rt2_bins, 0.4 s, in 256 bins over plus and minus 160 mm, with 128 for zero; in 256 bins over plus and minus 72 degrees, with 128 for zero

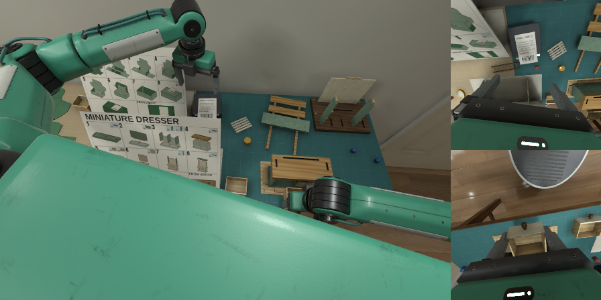R 326 -150 104, 14 3 -99, -24 97 -1, 76. L 557 260 260, 0 0 -100, 0 -100 0, 110. Base. Camera 116 20 752, 44 15 -89, 32 -95 0

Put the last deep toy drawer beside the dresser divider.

0 136 148 94 128 128 128 101 128 128 128 128 128 128 0 128 128 128
